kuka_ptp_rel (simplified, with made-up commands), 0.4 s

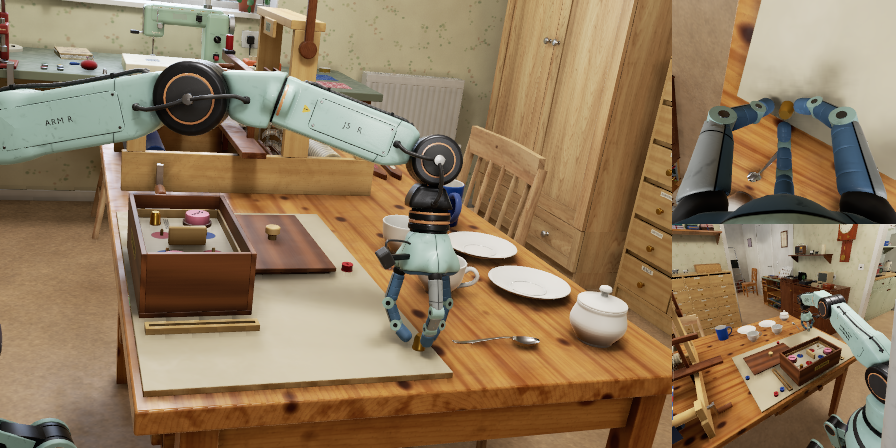R joints 28 55 39 -8 72 -100, 576 -377 34, -6 -24 -97, 25 94 -24, 27, tips 0 -22 147, 19 11 147, -18 11 146. Torso joints 114. Base. Camera -51 -1200 524, 47 83 -31, 88 -45 12

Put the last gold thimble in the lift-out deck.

PTP_REL {A1 -0.03, A2 0.11, A3 0.32, A4 -0.03, A5 -0.43, A6 0.09}
GRIP(12.8)
SET_thumb({thumb_x 0.0, thumb_y 6.0, thumb_z -1.9})
SET_index({index_x -6.5, index_y -4.1, index_z -2.8})
SET_middle({middle_x 6.6, middle_y -3.9, middle_z -2.6})
